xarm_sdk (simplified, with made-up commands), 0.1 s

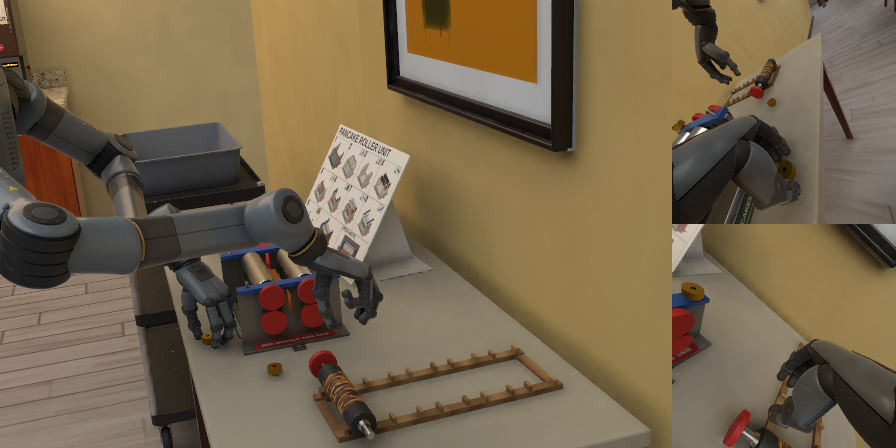R 656 -259 108, -1 0 -100, 99 17 -1, 34, tips 17 21 124, 26 72 125, 6 72 124, -13 40 67. L 429 -43 11, -1 0 -100, -65 76 0, 38, tips 17 -20 123, 26 -74 125, 6 -74 125, -13 -40 67. Base. Camera 456 -1486 666, 15 94 -31, 98 -18 -8
right.set_servo_cartesian([656.3, -258.8, 108.2, -179.4, 0.2, 99.7])
right.set_gripper_position(305)
right.move_thumb(16.6, 21.0, 123.5)
right.move_index(25.8, 71.7, 124.8)
right.move_middle(5.6, 72.1, 124.3)
right.move_ring(-13.1, 40.3, 66.7)
left.set_servo_cartesian([428.9, -42.9, 11.0, 179.9, -0.4, -139.4])
left.set_gripper_position(336)
left.move_thumb(17.0, -19.6, 123.3)
left.move_index(26.0, -74.0, 124.6)
left.move_middle(5.6, -74.1, 124.7)
left.move_ring(-13.1, -40.2, 66.8)
base.move(0.0, 0.0, 0.0)

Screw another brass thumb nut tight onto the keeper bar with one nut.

right.set_servo_cartesian([656.2, -258.8, 108.3, -179.4, 0.2, 99.7])
right.set_gripper_position(307)
right.move_thumb(17.0, 20.4, 123.4)
right.move_index(26.2, 72.3, 124.8)
right.move_middle(5.6, 72.0, 124.3)
right.move_ring(-13.2, 40.3, 66.5)
left.set_servo_cartesian([428.2, -42.9, 8.6, 179.9, -0.5, -139.4])
left.move_thumb(17.2, -19.4, 123.5)
left.move_index(25.8, -74.1, 124.5)
left.move_middle(5.6, -73.9, 124.8)
left.move_ring(-13.2, -40.2, 66.4)
